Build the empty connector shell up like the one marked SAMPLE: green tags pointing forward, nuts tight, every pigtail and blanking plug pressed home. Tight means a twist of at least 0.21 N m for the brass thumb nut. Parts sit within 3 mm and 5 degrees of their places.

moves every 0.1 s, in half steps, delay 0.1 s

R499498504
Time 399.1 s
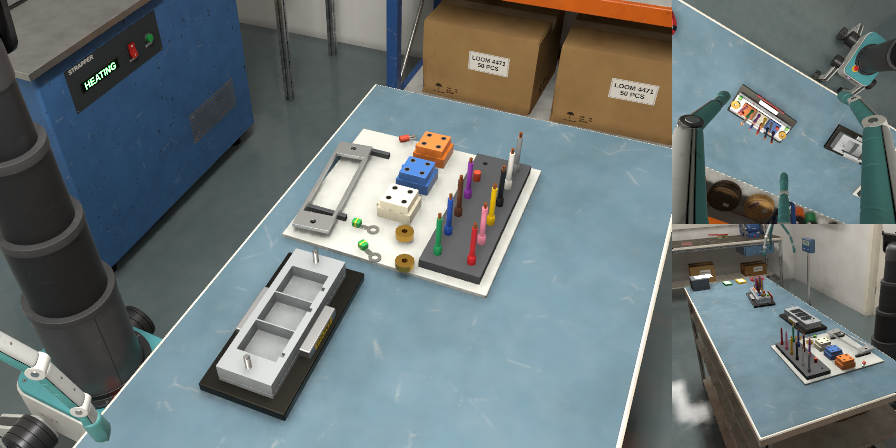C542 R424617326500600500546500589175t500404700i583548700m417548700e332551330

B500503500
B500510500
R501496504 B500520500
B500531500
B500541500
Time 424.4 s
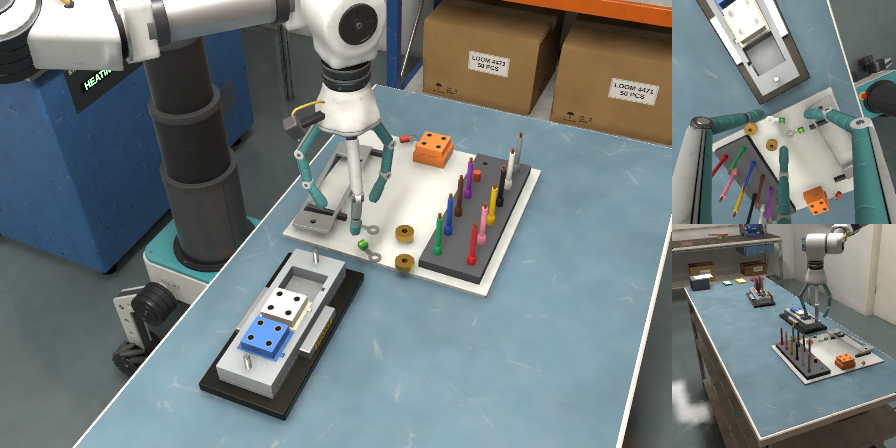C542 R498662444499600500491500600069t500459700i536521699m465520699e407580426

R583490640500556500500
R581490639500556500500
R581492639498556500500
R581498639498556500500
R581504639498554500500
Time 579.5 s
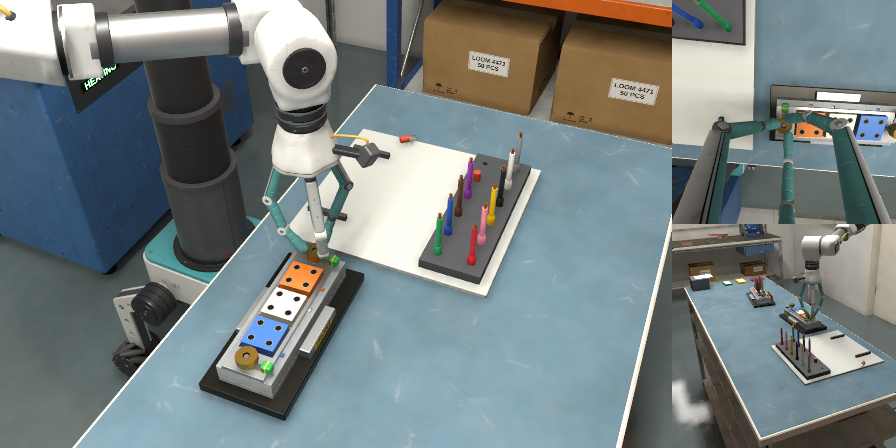C542 R484667428500600501423500437015t500487698i515498698m492512698e393579426

R497496503498484500500t500507498i488499497m507490497
R497494503498464500500t500502499i493502498m502493498
R497492505498428500500t500495501i501507501m494497501
R497494505500400500500t500491501i506509501m490500501
R499494506500378500500t500492502i505510502m490502502
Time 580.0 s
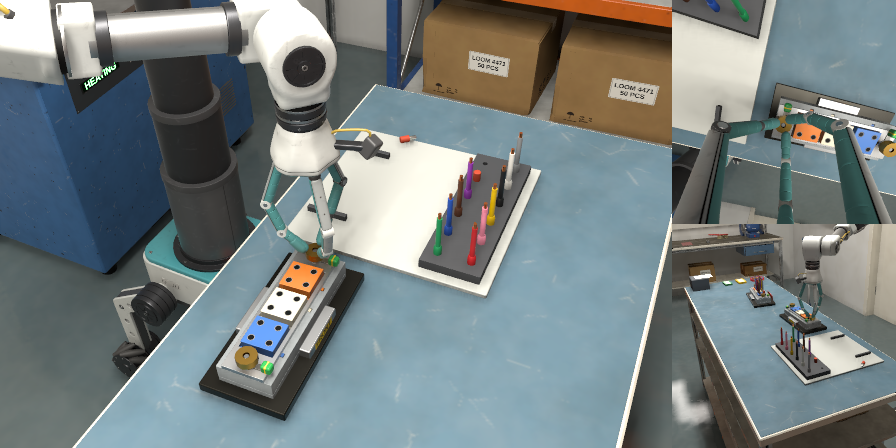C542 R483666428500600500449500414022t500482699i517505699m486509699e393578425

R500496502500370500500t500496501i503507501m495502501
R500496502500368500500i500503500e503476488
R500498502500368500500
R500496502500370500500
R500498502500370500500
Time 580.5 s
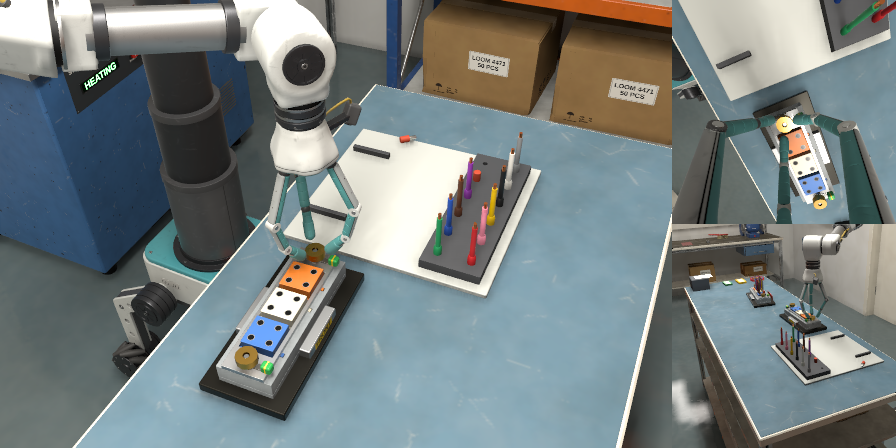C542 R483666428500600500541500409031t500478700i519511699m481511700e394574423

R500498502500368500500
R500498502500368500500
R500496502500368500500e504480493
R499498504500376500500
R499502504500412500500
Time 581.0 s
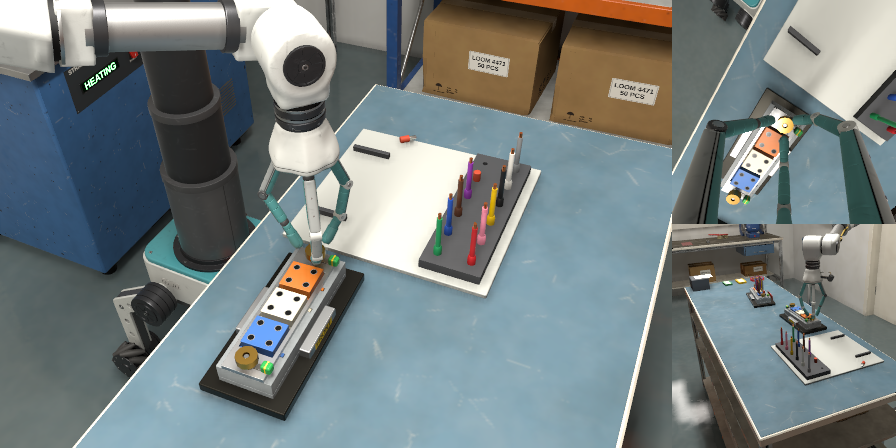C542 R483666428500600500598500482031t500478700i519511699m481511700e394570422

R499510504500452500500
R500512502
R500510502
hold
R499500504
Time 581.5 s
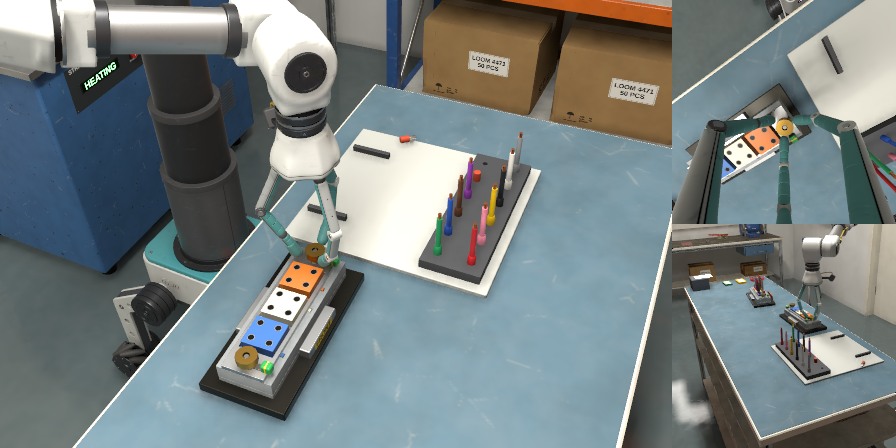C542 R483669428500600500600500503031t500478700i519511699m481511700e395571422

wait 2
Rt500505500i496498500m505497500
hold
Rt500505500i496498500m505497500
Rt500505500i501500500m500500499
Rt500506498i492496498m509495497
Rt500517493i478487491m524486490
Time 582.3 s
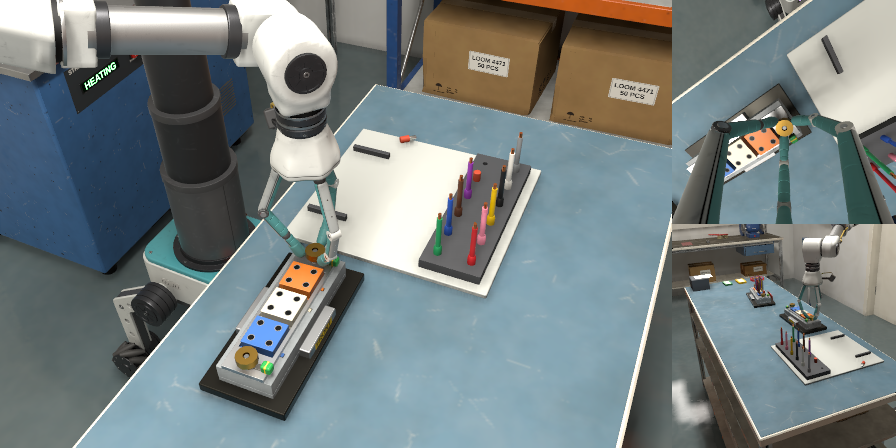C542 R483669428500600500600500503024t500484700i517510700m483510700e395571422

Rt500526488i465480483m536478482
Rt500529488i463479481m538477480
R500496502500504500500t500521492i472483487m529482486
R500496502500512500500t500519493i475484489m527483488
R500496502500520500500
R499496504500522500500m526482488
R499496504500524500500
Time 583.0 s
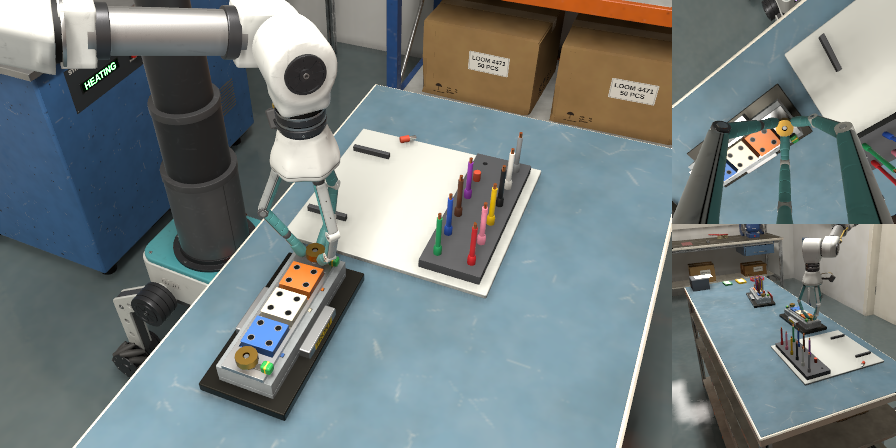C542 R483669428500600501600500497021t500485698i515509699m486510699e395571422

R499496504500524500500
R499496504500524500500t500523491i469485486m528478486
R499496504500524500500t500526490i465484484m530475484
R499496504500524502500t500528488i461483481m532473481
R499496506500524502500m531472481
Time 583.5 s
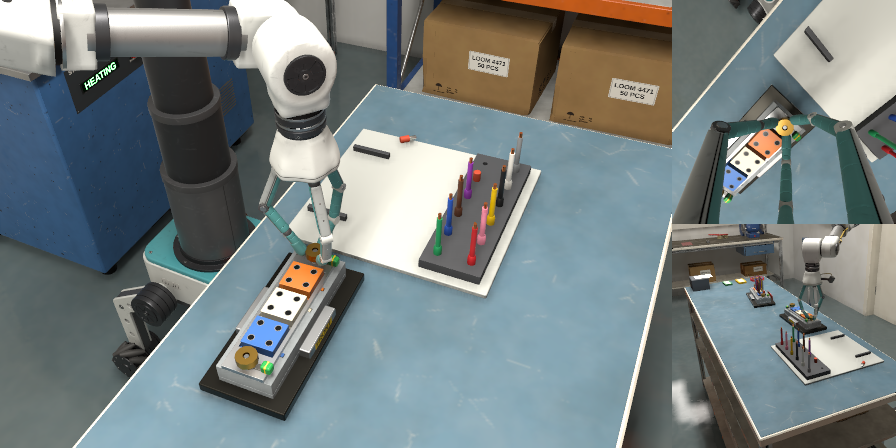C542 R483669428500600501598500480020t500485698i517507699m488512699e395572422

R499496506500520500500i460484480m530470481
R499496506500516500500i460486481m529469482
R499496506500512500500
R499496506500510500500i459486481m528468482
R499496506500510500500
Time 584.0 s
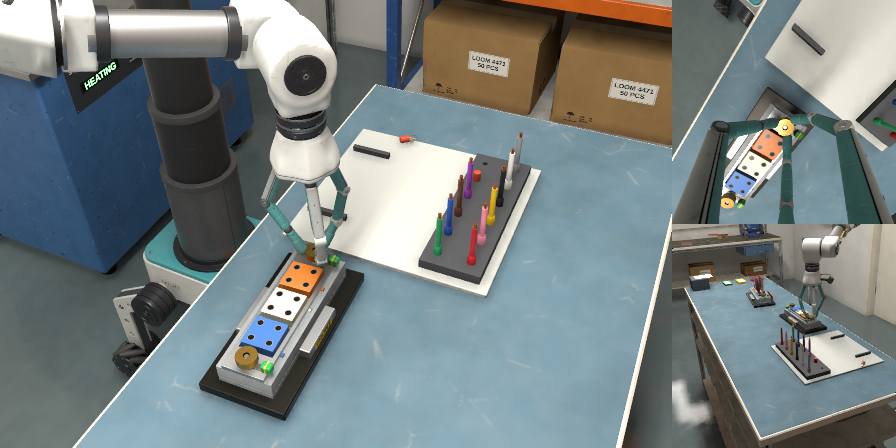C542 R483669428500600501594500466020t500485698i517506699m489512699e395572423

R499496506500508500500i458487481m528466482
R499496506500508500500
R499496504500510500500i458488481m527465481
R499496504500510500500
R499496504500510500500
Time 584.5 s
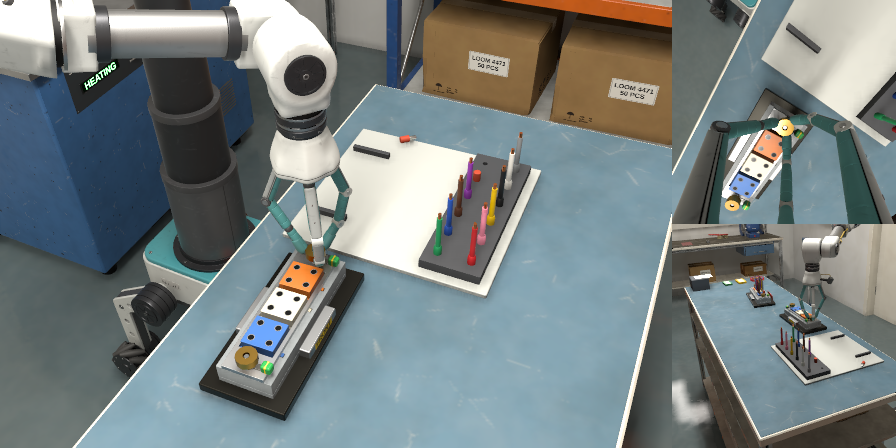C542 R483669428500600501592500461020t500485698i516507699m488512699e394573423

R499496504500508500500t501528489i457488480m527464481
R499496504500508500500
R499496506500510500500
R502494500498510500500t501526489i459484480m524498491
R499494485496510501500i469482483m528502489
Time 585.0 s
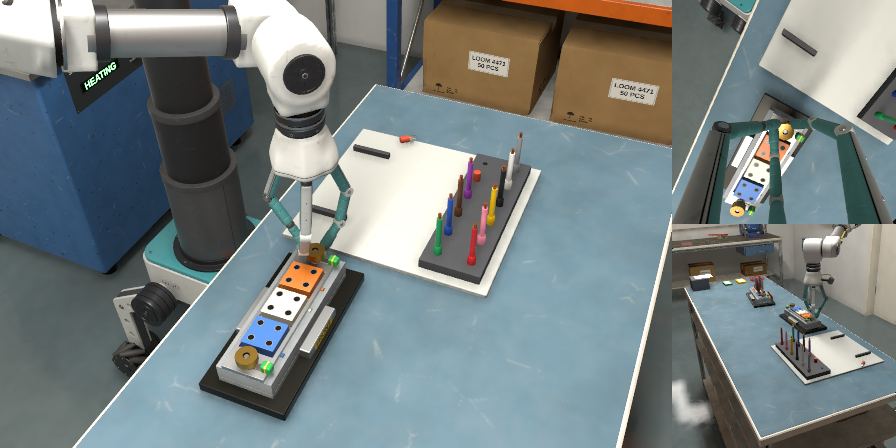C542 R483669431500600502590500456011t500492696i506511697m492486693e395573423

R498494481496510499500t500522491i470479483m531501488
R498494481498510500500
R498494481498510500500
R498494481498512500500i469478482
R498494481496518499500e499492496
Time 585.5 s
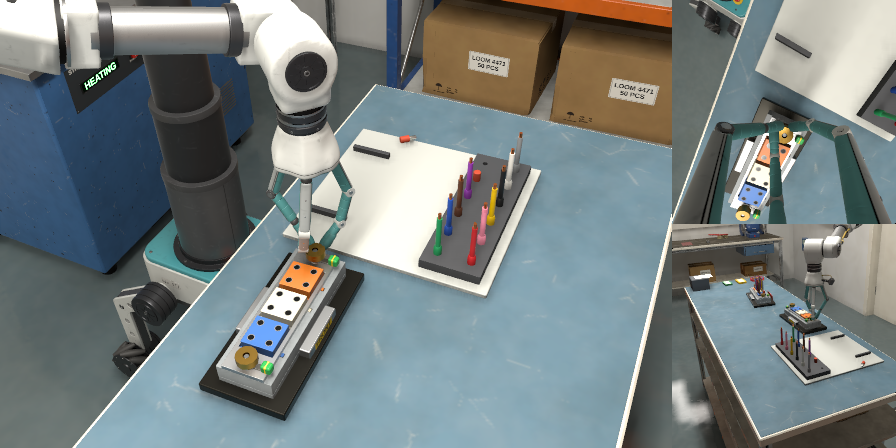C542 R483669431500600502587501451010t500494696i507510697m493487693e394574423

R498494481496518499500
hold
Ri469479483
hold
hold
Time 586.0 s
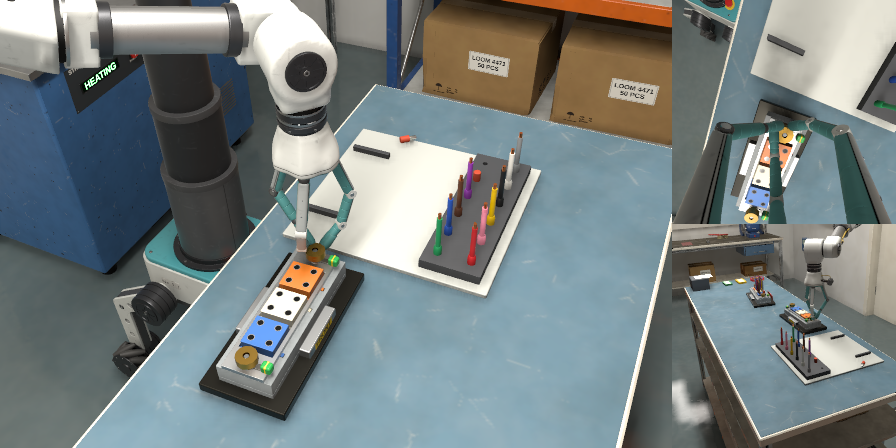C542 R484669431501600502583501444009t500493696i507509698m493487693e394573423

R497494481496506501500t500522490i470478482
R497494481496512501500
R498494481498516501500
R497494481498518501500
R497494481498518500500
R500492482496516499500
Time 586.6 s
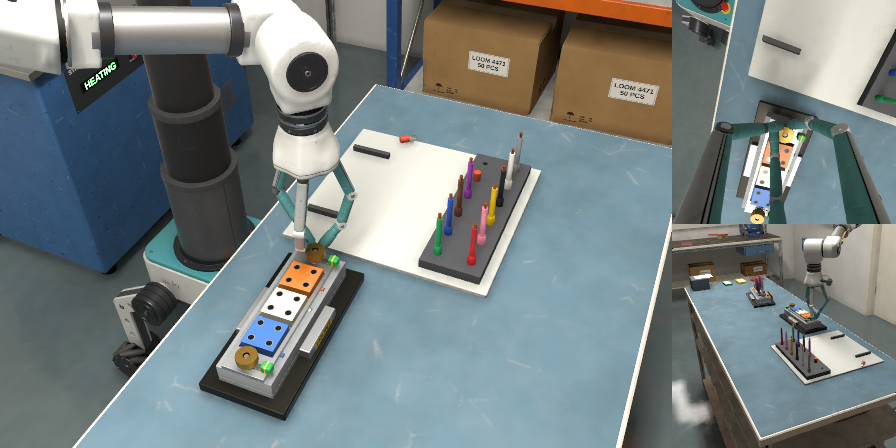C542 R483669431500600502579502438004t500494695i505498695m493488693e395573423

R504494483496512499500t500522491i473492487m531498487
Rt500490504i504511506m499517506
Ri501509506m502515506
Ri499509504m504514505
Ri493506501m506511502
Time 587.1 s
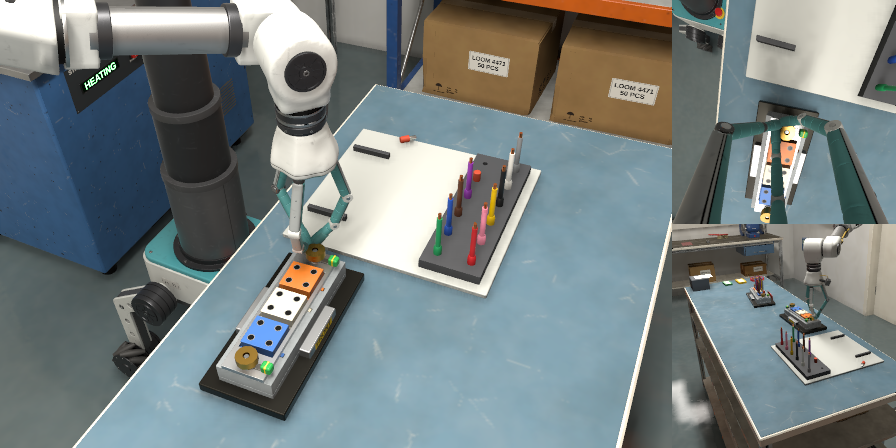C542 R483669430500600501573501432012t500486699i511496699m492491697e394573423

Rm506511502
Rt500504499i489505498m509509500
Rt500516494i476497490m523501492
Rt500527489i463490482m535494483
Rt500528488i460488479m540491479
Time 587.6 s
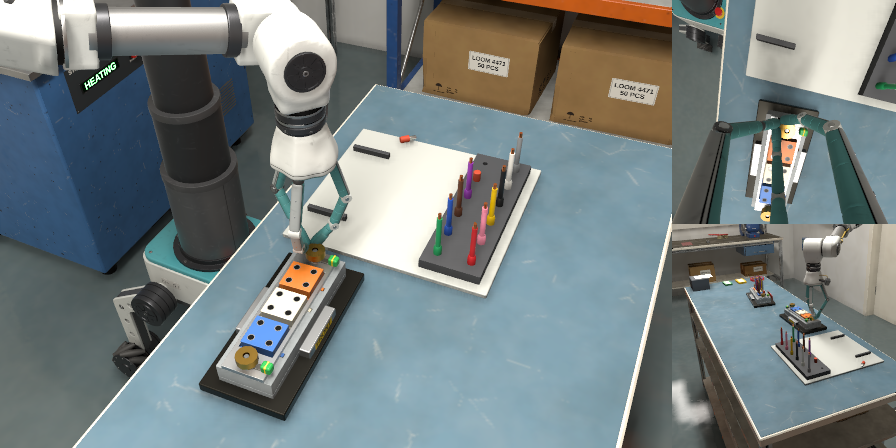C542 R483669430500600501574501432010t500489698i509494698m494490697e394573423

Rt500523490i464490482m533492483
Rt500511496i481500492m516501493
R504494491t500495501i503513500m494514501
R504488491t500489502i512518502m484520503
R506482491496492499500i511518502
R506484491496476499500t500493501i509513502m488519504
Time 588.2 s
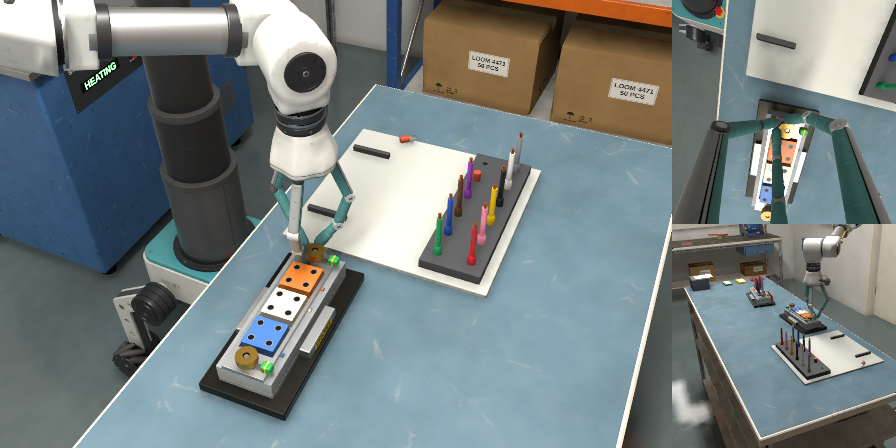C542 R483668429500600500574501433024t500480699i518507699m484497696e394573423

R503490497498450500500i502507501m492518504
R500494502500418500500i499501500m498507501
R497490503500392500500i498499500m502500500
R499492504500378500500
R499496504500374500500
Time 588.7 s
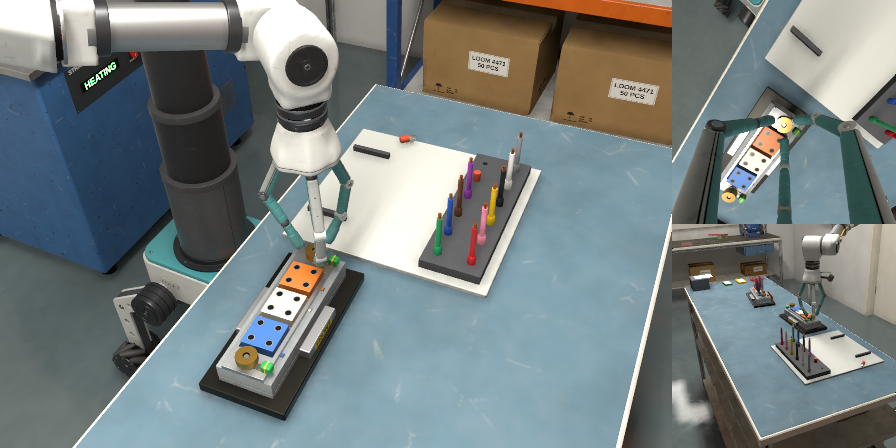C542 R484666428500600500597500477033t500478699i519512699m479513700e395571422

R500496502500374500500m501499500e504480493
R500498502500374500500
R500496502500374500500
R499498504500372500500
R499496504500372500500
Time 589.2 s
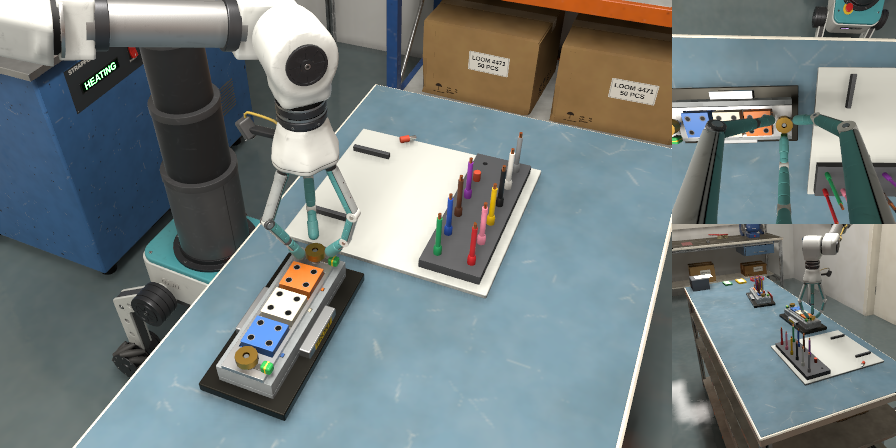C542 R484666428500600500577500564032t500478699i519511700m481511700e396568421

R499500504500392500500
R499504504500432500500
R500506502
R500504502
R500502502500498500500
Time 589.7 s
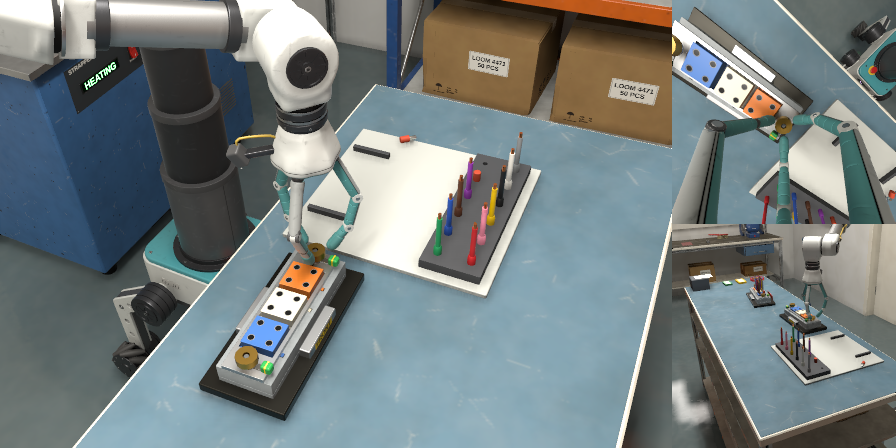C542 R484667428500600500529500596032t500478699i519511700m481511700e396567420

hold
hold
hold
R499496504498504500500t500504500i496497500m504497500
R499496504498508500500
R497496503500514500500t500504500i496498500m505497500
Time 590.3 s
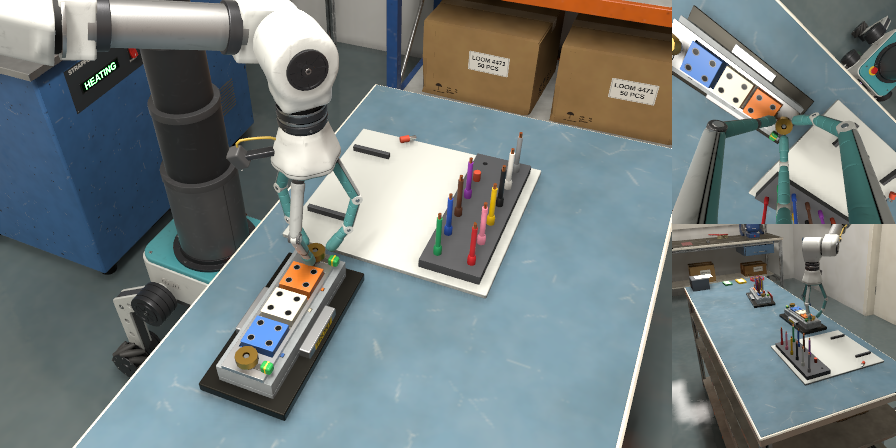C542 R484668428500600500530500595025t500481699i516509700m483509700e396567420

R498498501500524500500t500505500i495498500m501500500
R498498501500560500500t500502500i497499499m504498499e498500500
R500498502500596500500t500505498i492496497m509494496
R499498504500624500500t500507497i489495495m511491495
R499498504500634500500i489497496m509492496
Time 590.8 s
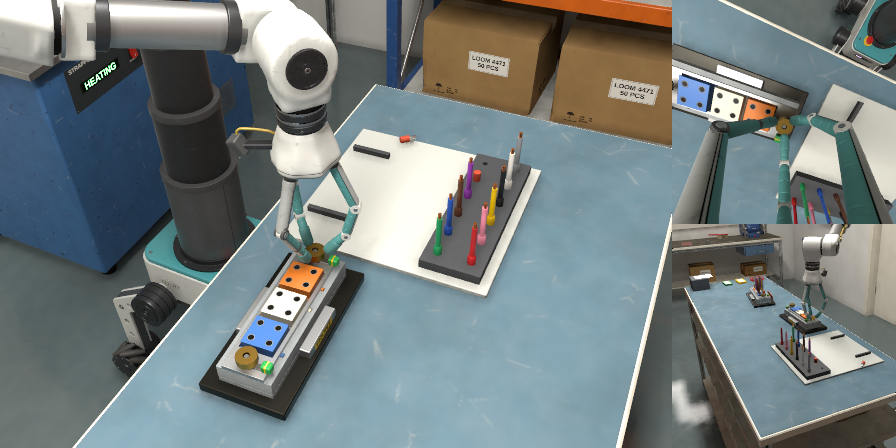C542 R484668428500600500564500577021t500483699i516506699m486509699e396567420

R499500504500636500500t500505498i490500497m506494498
R498502500500638500500t500502500i492498499m507495498
R498502501500638500500t500504499i491498498m507492497e495512505
R496502501500634500500t500506499i490497498m507490497
R498504501500608500500t500506498i487498496m508489496
